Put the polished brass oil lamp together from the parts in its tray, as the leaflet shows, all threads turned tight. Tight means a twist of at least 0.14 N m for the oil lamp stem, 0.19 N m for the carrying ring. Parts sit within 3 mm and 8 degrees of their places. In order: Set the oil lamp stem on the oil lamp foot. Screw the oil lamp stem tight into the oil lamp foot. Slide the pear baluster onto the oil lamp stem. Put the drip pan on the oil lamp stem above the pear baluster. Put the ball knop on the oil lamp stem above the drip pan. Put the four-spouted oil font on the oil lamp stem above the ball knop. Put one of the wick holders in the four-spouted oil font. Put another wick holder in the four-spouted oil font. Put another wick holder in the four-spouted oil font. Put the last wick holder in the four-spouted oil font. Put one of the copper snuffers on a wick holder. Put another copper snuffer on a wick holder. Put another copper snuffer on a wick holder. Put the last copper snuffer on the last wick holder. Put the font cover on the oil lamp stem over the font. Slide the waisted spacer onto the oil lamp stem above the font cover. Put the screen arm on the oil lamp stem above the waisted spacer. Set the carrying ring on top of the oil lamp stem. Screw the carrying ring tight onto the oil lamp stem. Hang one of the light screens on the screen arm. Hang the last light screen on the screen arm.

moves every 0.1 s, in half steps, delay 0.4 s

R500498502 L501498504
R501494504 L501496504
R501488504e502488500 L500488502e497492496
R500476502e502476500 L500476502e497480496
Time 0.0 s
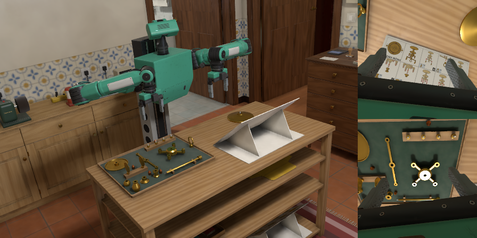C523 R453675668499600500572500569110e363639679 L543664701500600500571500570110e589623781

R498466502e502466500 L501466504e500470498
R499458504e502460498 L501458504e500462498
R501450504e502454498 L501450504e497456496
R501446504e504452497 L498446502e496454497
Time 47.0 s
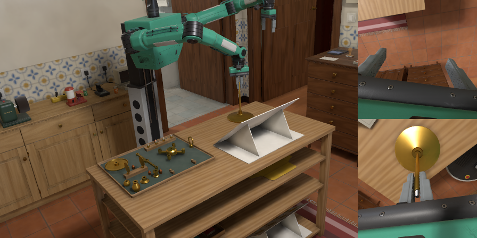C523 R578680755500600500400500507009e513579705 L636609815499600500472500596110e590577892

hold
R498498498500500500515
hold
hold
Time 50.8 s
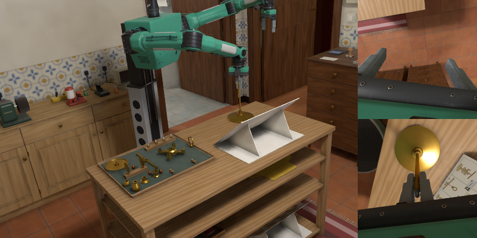C523 R577680755500600500592501461010e511590699 L636609815499600500472500596110e590576892

R496500499502606502500
R496500499502608502500
R496500499500608502500
R496500499502608502500e505490509
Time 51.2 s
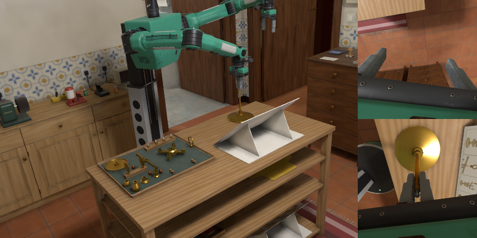C523 R577680755500600500554500416010e511587700 L636609815499600500472500596110e590577892

R496500499502608502500
R496500499502608502500
R496500499502606502500
R496500499502606502500
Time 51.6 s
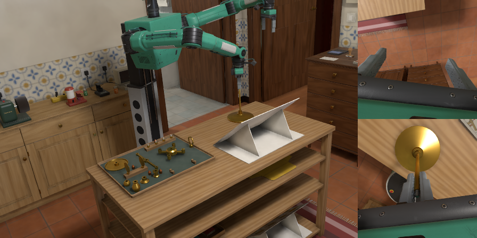C523 R577680755500600500479500402010e511585701 L636609815499600500472500596110e590577892

R496500499502606502500
R496500499502608502500
R496500499502608500500
R496500497500600500500
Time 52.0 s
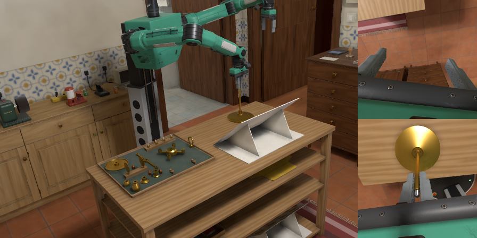C523 R577680755500600500416500446010e512582702 L636609815499600500472500596110e590576892

R496500499500564500500
R496498499500524502500
hold
R496498499500502500500
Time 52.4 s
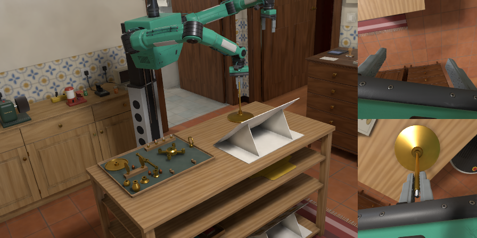C523 R578680755500600501402500521010e513579704 L636609815499600500472500596110e590576892

hold
hold
R496498499500500500526
hold
hold
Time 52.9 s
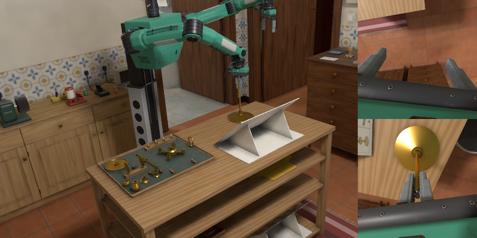C523 R577680755500600501412499548010e513577705 L636609815499600500472500596110e590576892

hold
R498498500498498500500
R498500500492490503500
R496502501484478504500
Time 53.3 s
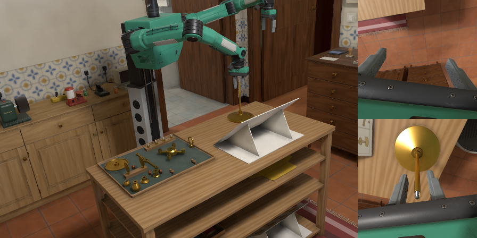C523 R577680755500600501412499548036e513577705 L636609815499600500472500596110e590576892

R496506499477462507500
R496512497469448508500
R497520494458434506500e526530547
R497528494452420502500e519564524
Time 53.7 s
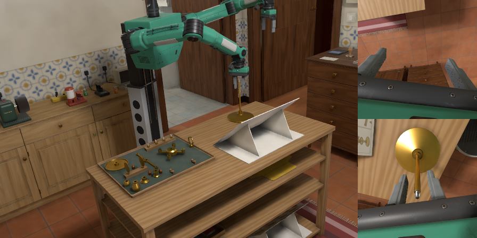C523 R577680755498600497410500544036e514577706 L636609815499600500472500596110e590576892

R499536494449410495500e510584503
R501542496450406487500e503580494
R504546497457404480500e493568479 Le501500496
R504550501465404476500e488550471 Le501500496
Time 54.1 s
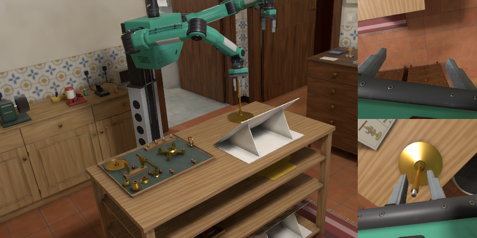C523 R577684754500596471400501503036e518579716 L636609815499600500472500596110e590576892

R502558502475416477500
R500566502483436480500
R496580503490464487500
R496586501497488492500
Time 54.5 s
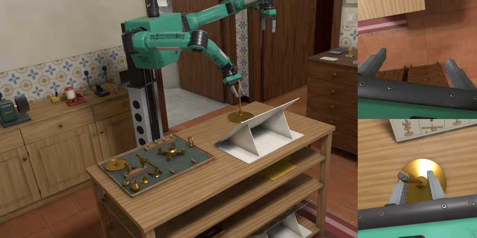C523 R578693754537580454422500438036e519594714 L636609815499600500472500596110e590576892

R498572500e486582498
R498546500e485560494
R496522499
hold
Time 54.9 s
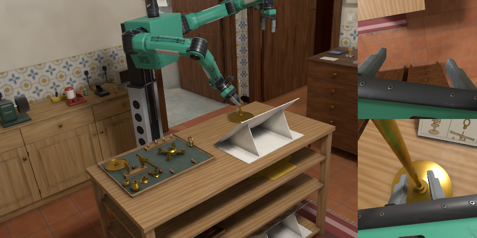C523 R579709754562570464451499413036e517603712 L636609815499600500472500596110e590576892

hold
hold
R498498500
hold
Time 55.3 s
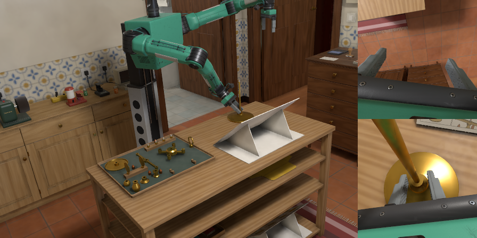C523 R579718754563569465451500413036e515615712 L636609815499600500472500596110e590576892

R498498502
hold
R498498500
hold
R498498498500500500480
hold
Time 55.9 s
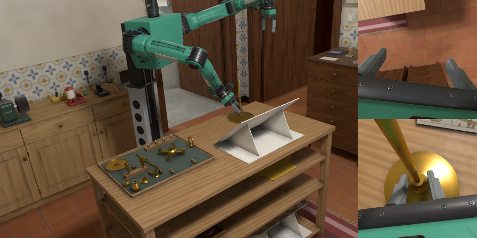C523 R579718755563569465451500413036e515615712 L636609815499600500472500596110e590576892

hold
hold
R498498500500502500500
R498498498500514500495
R498498498500528498500
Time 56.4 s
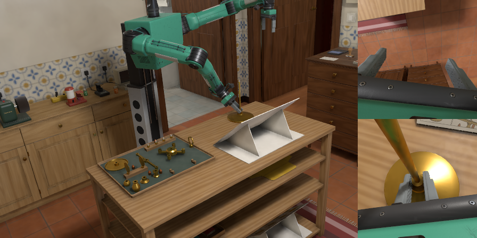C523 R579718754563569465451500413020e515615712 L636609815499600500472500596110e590576892

R496498499500536498500
R496498499500540500500
R496498499502540500500e506524533
R496498499502538498500
R496498499500538498500
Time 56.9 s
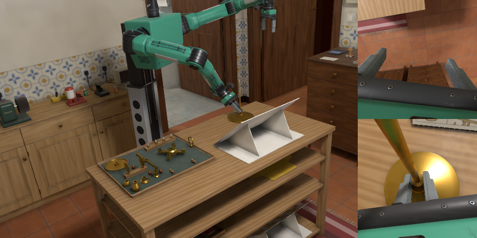C523 R579718754559569458442500418020e516618714 L636609815499600500472500596110e590576892

R496498499500540500500
R496498499502538500500
R496498499502538498500
R496498501500538498500
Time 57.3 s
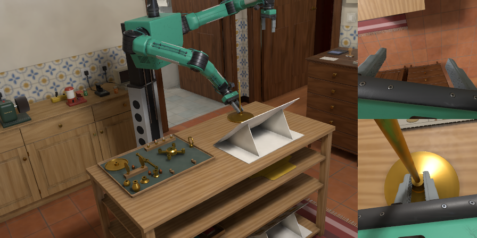C523 R579718754545569444422500437021e517622720 L636609815499600500472500596110e590576892

R496498501500536498500
R496498503502522498500
hold
hold
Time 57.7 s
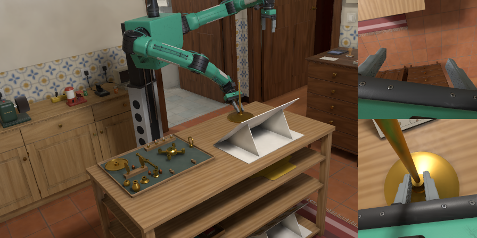C523 R578718753528569433408500462022e517628726 L636609815499600500472500596110e590576892

R498498502500500500523
hold
R498498500
hold
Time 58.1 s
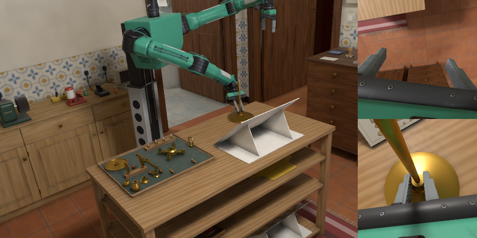C523 R578718753516569429402500478021e517631731 L636609815499600500472500596110e590576892

R496496501
R492488515
R490478530
R489472540
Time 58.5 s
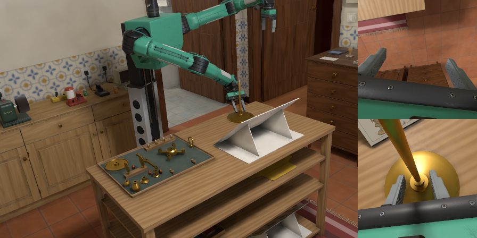C523 R578718754516569429402500478044e517631732 L636609815499600500472500596110e590576892

R485470536502500500500
R471468522508500501500
R451468498514500502500
R425470470525500505500
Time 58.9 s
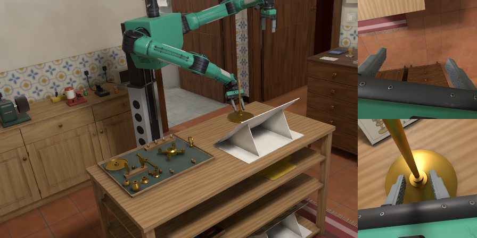C523 R577716757516569430402500478044e518630732 L636609815499600500472500596110e590576892

R402474447531498508500e458470364
R390478432536498509500
R389482424536496509500
R392484420536494509500
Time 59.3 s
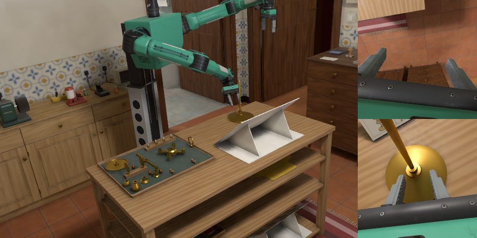C523 R571709762516573434403501478044e518627727 L636609815499600500472500596110e590576892

R394486415536494511500e383472364
R398488413534492512500e373468378
R397490411530490510500e360468390
R399492409527488508500e350468405
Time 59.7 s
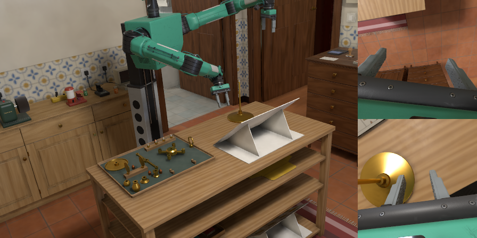C523 R550705749513588454403501476044e505621697 L636608814499600500472500596110e590576892

R403490406525488509500e346464422
R404492404521486509500e346460438
R404494402517486510500e351462455
R410492399515484506500e353464471
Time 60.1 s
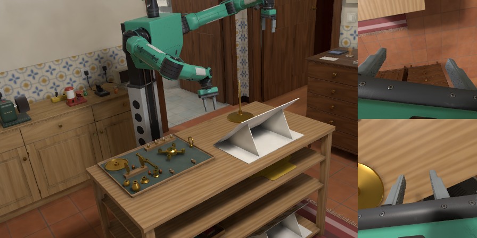C523 R529702731508597477405501469044e478615670 L636609815499600500472500596110e590576892

R412494397511484507500e361468484
R413494395507484505500e368470495
R413496395502482502500e376474507
R417496390500482500500
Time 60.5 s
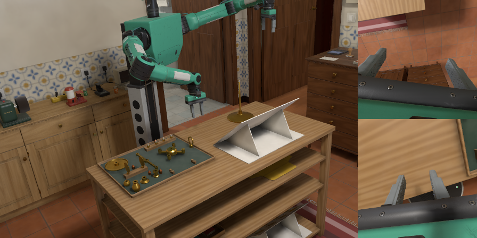C523 R509701710503600493408500460044e445606656 L636608815499600500472500596110e590576893

R419498390496482499500
R422498387493482495500
R424498385489482493500
R426500385487484492500
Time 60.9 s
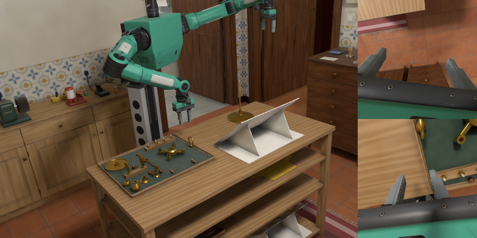C523 R490700688501600499414501449044e414600655 L636608815499600500472500596110e590576892

R426500383484486488500
R430500382482486484500
R433502380480486483500
R435504379479488481500
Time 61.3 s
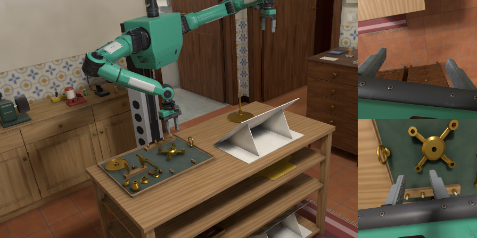C523 R474699664504600496421501438044e391597661 L636608814499600500472500596110e590576892

R437502377477490479500e463500525
R441504377477492477500e474502518
R446506380476494475500e489504510
R457504403481496478500
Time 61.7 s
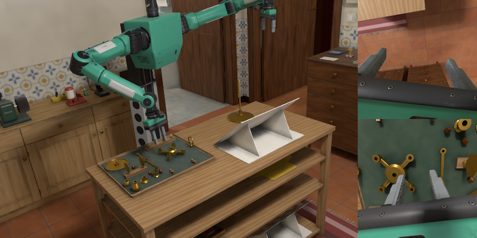C523 R459700638516598485429501430044e375596669 L636608814499600500472500596110e590576892

R468504428484498484500
R476504441486498486500
R476506445488498487500
R479504450488498489500
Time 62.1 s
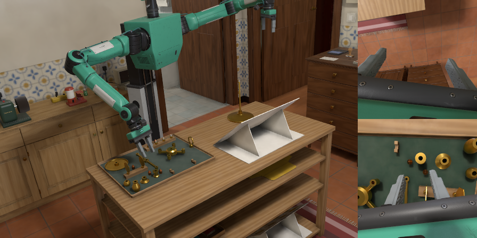C523 R446702612533590472433501425044e368596673 L636608814499600500472500596110e590577892

R483506460491500491500
R486506468493500493500
R486506470493500493500
R486504470493500493500
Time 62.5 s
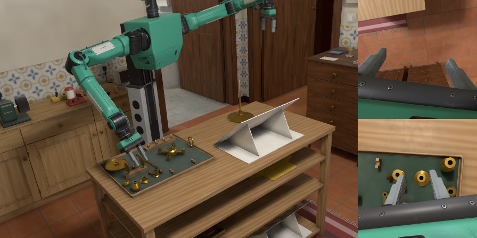C523 R440703597543583464435501424044e370597672 L636608814499600500472500596110e590577892

R488506467493500493500
R488508467493500493500
R490518469491500491500
R490522473491500491500
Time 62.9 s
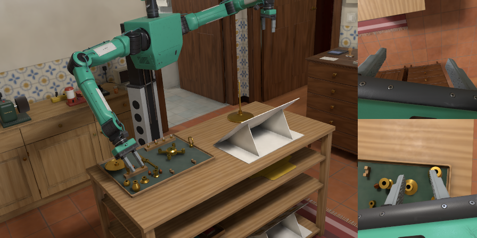C523 R437705589548578460435501424044e374598669 L636608814499600500472500596110e590577892

R494514485493500495500
hold
hold
hold
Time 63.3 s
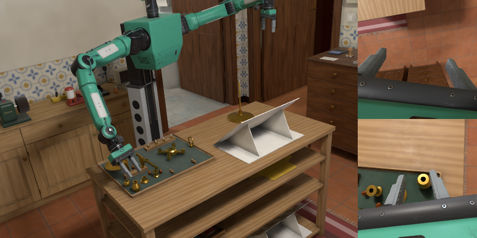C523 R434708582552573456435500424044e379601666 L636608814499600500472500596110e590577892

hold
hold
R503496504
hold
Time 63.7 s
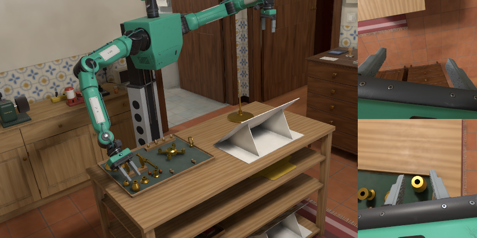C523 R433710580554571454435500424044e381603666 L636608814499600500472500596110e590577892

R501496504
hold
hold
R502514502
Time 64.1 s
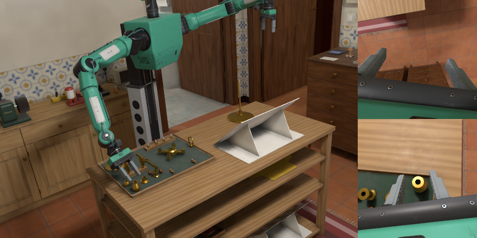C523 R434710580554571454435500424044e381603666 L636608814499600500472500596110e590577892

R504532501
R504542501
R500542502
R499538504500500500500
R501530504
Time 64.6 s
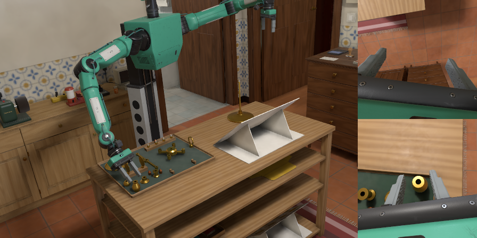C523 R434712580554571454435500424044e382604665 L636608814499600500472500596110e590577892

R500516502
hold
hold
hold
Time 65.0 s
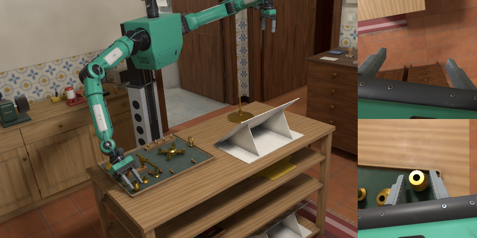C523 R434721580554571454435500424044e387610664 L636608814499600500472500596110e590577892

R499496504500500500460
R498498502500500500460
R500498502500500500464
hold
R500492502500502500500
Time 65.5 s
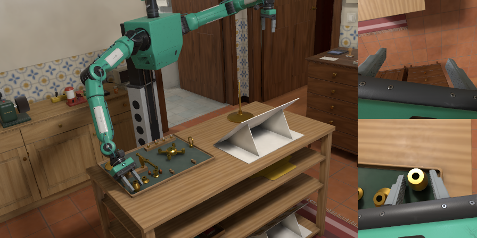C523 R435723580554571454435500424044e388612663 L636608814499600500472500596110e590577892

R498482502503508504500
R494476501507518507500
R492480503511530509500
R495486505511534509500
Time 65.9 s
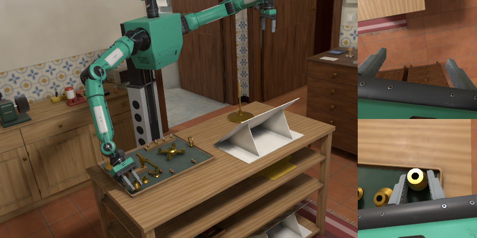C523 R434722580554571454435500424036e388612663 L636608814499600500472500596110e590577892

R495490505509532507500
R494492503509530505500
R494494503507524505500
R496492501504520503500
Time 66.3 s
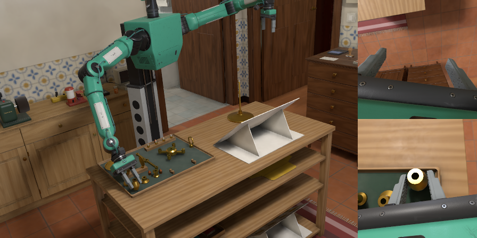C523 R434720580545575452426501433036e387607663 L636608814499600500472500596110e590577892

R496492501502516502500
R494494503502514502500
R497496506504514503500
R497496506506516503500
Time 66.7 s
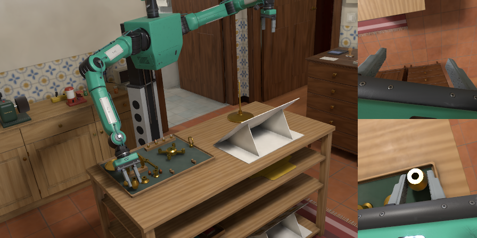C523 R433718580530580449413501450036e390601661 L636608814499600500472500596110e590577892

R497494506508524501500e500506500
R495494505508536503500
R493494507510546503500e500512502
R495490507510550501500e502518500
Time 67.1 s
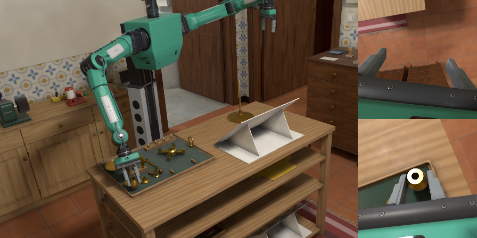C523 R432718580523582447408500461036e392599660 L636608814499600500472500596110e590577892

R491492509510552501500e506516499
R493492509510554499500e516514496
R493492509508558499500e525508493
R493492511508560499500
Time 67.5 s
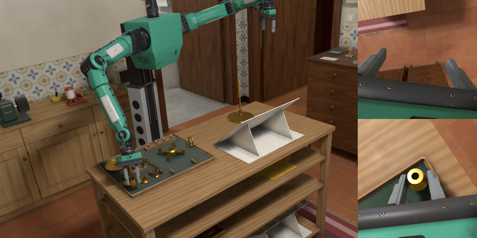C523 R431717581509585449401501484036e392600661 L636608814499600500472500596110e590576892

R495490511508562497500
R493490511507566495500
R493492511505568495500
R496492513506568497500
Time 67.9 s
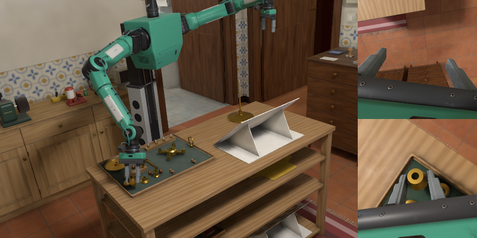C523 R429716582489589455403501525036e394603660 L636608814499600500472500596110e590576892

R498492512506568497500
R498492512503568496500
R498492512501568496500e541514492
R498492514501568496500e541514492
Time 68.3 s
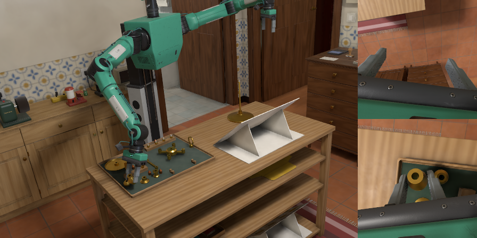C523 R428715584474591469426501567036e400604658 L636608814499600500472500596110e590576892

R500490512501568496500e540516495
R500490512502568498500e538518499
R500492512500568498500
R502492512500568498500
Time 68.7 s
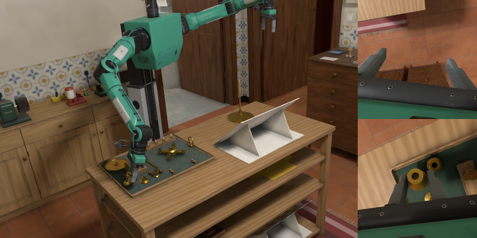C523 R428715586465593488468500595036e407607657 L636608814499600500472500596110e590576892

R502492512500568498500
R502492512500568500500
R502492512502566500500
R504492512502564500500
